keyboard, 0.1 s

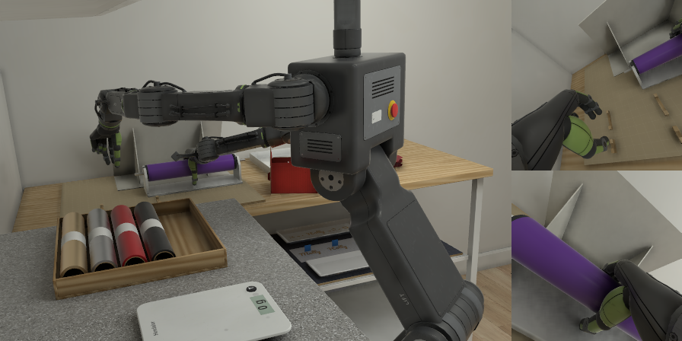R -260 525 1836, -19 87 44, -32 -48 81, 76, tips 15 0 125, 21 90 125, 4 91 126, -13 90 122, -27 91 109. L -449 395 1548, 0 100 0, 55 0 -83, 41, tips 15 -19 124, 24 -74 125, 6 -74 126, -10 -40 66, -21 -39 59. Base. Camera 579, -1 28 96, 100 5 0

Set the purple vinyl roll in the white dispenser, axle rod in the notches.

R> r1 z12
